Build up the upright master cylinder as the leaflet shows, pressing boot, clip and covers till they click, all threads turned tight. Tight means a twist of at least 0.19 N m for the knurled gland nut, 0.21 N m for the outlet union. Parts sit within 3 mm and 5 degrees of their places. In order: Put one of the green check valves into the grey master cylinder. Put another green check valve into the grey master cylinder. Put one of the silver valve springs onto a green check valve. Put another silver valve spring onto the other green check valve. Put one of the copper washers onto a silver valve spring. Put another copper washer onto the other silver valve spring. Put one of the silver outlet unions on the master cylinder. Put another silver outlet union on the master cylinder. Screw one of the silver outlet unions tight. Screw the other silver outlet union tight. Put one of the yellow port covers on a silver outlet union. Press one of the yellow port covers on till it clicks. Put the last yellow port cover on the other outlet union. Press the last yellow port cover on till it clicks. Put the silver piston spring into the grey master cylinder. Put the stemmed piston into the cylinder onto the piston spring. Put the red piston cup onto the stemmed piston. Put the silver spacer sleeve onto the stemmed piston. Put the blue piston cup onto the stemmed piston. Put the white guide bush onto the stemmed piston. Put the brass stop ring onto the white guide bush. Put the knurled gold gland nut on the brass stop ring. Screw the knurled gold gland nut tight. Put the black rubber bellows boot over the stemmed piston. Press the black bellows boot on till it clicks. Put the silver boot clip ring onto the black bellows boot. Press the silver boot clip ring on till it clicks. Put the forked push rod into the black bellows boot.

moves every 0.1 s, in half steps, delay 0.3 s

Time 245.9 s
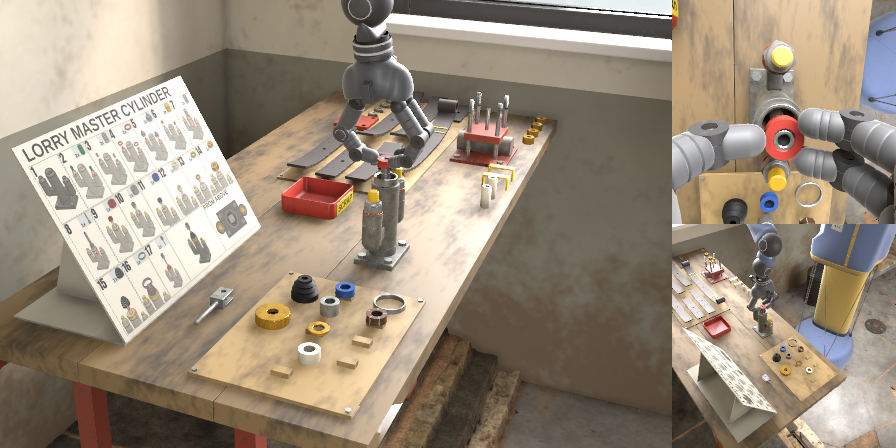C525 R523619565515599507591489459020t500476659i515519660m485519660e573488637

R505508497
R502508498
R502510498
hold
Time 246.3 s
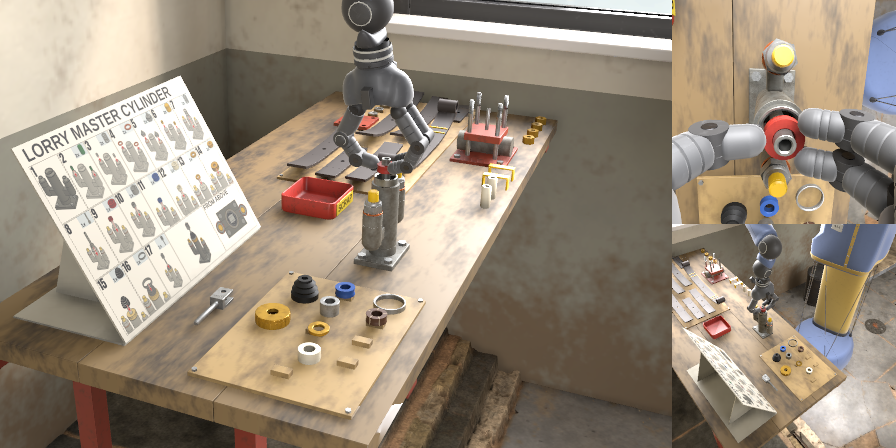C525 R523621565515599507591489459020t500476659i515519660m485519660e572490637

R502502498
hold
hold
Rt500501500m500499500
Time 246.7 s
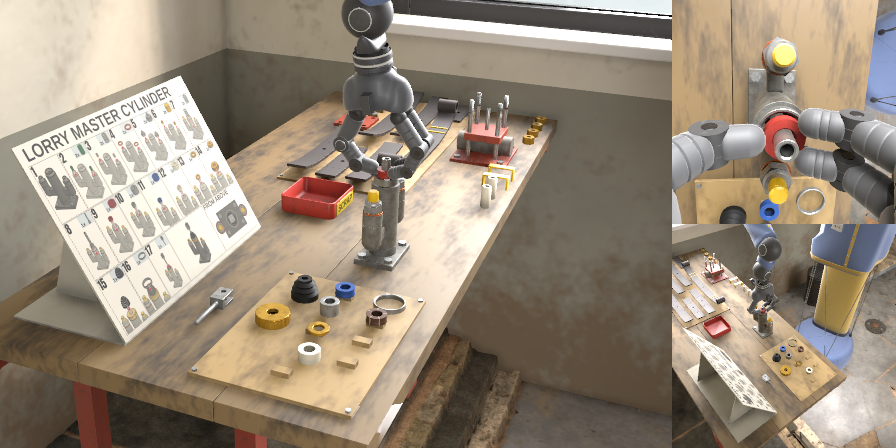C525 R523623565515599507591489459021t500476659i515519660m485519660e571491637

Ri500499500
Rt500499500i500501500m500501500
Rt500498500i500502500m500502500
Rt500496500i500504500m500504500
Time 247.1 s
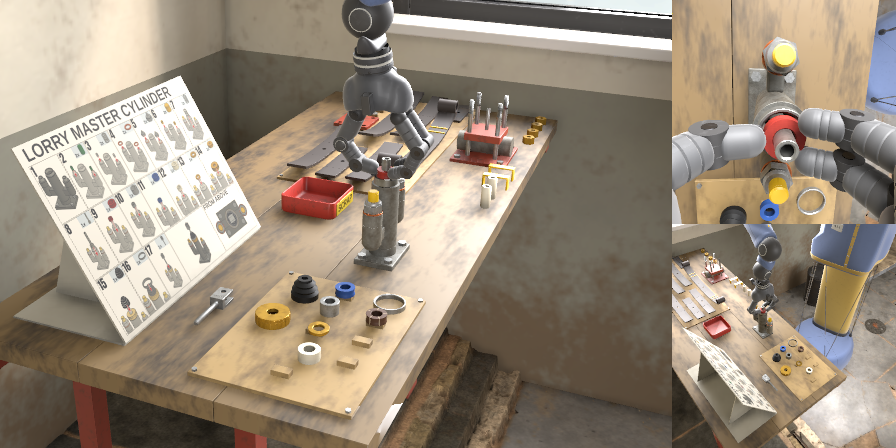C525 R523623565515599507591489459021t500476658i515519660m485519660e571491637

Rt500495501i500504500m500504500
Rt500496501
Rt500496501i500502500
hold
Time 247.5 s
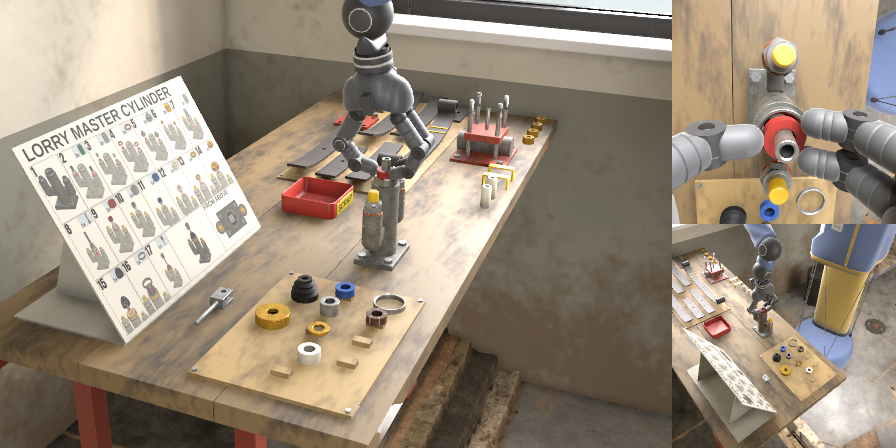C525 R523623565515599507591489459026t500474658i515522661m485522661e571491637

Rt500501500i500502500m500502500
hold
Rt500503500
hold
hold
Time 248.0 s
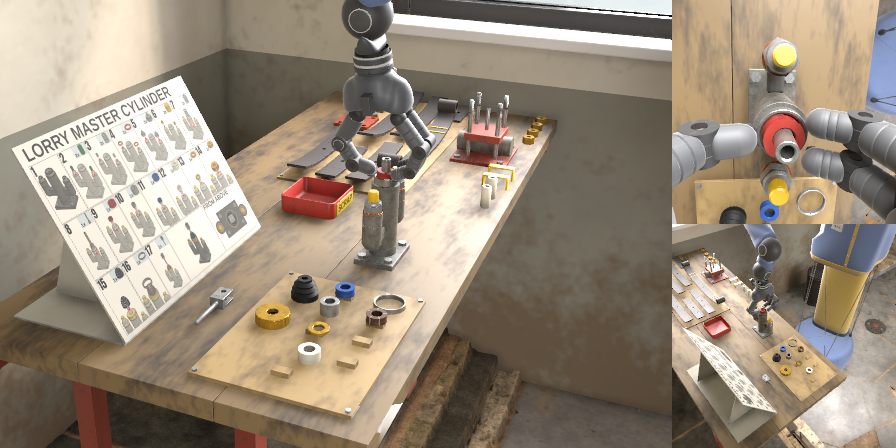C525 R523623566515599507591489459032t500470659i515524661m485524661e571491637

R505496497496500510500t500496499i500505499m500505499
R507496497493500517500t500495499
R508494499491500521500
R506496499491500519500t500499500i500502500
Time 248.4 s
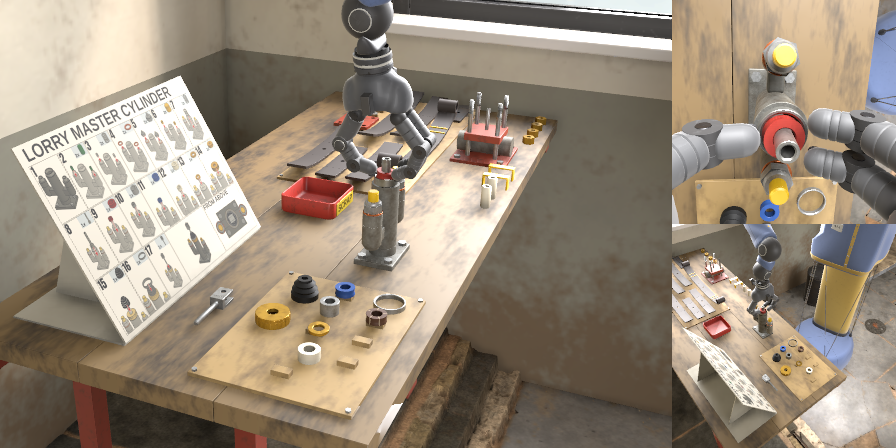C525 R523623565513599506591491459033t500471659i515526660m485527660e572491639

R504498499494500511500
hold
R501498496500500502500
hold
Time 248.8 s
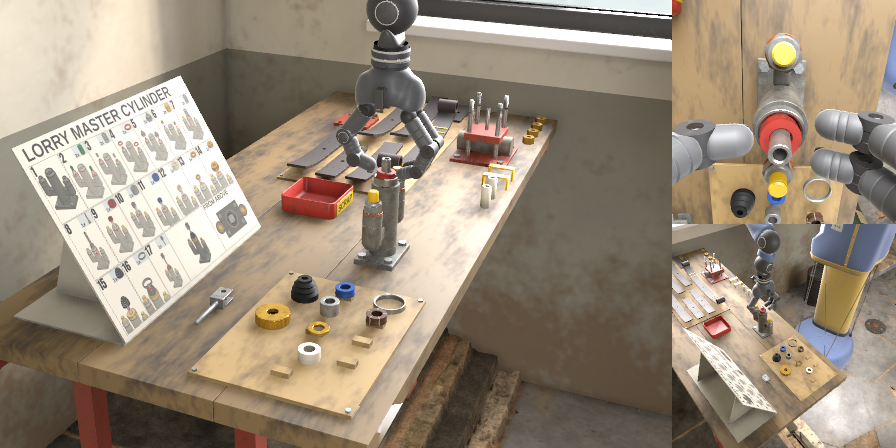C525 R524623565501600500591499459040t500467658i515530660m485530660e577492647

hold
R502496500
hold
hold
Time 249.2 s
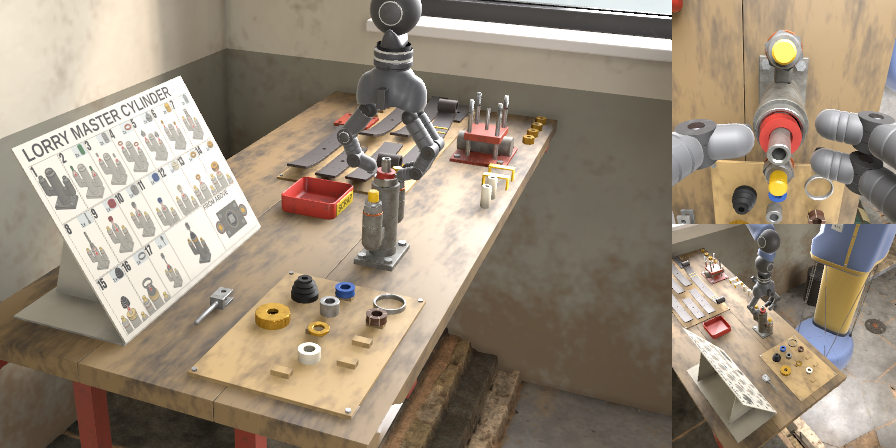C525 R524623565500600500591500459040t500468658i515530660m485531660e577492648

R500498500
hold
hold
hold
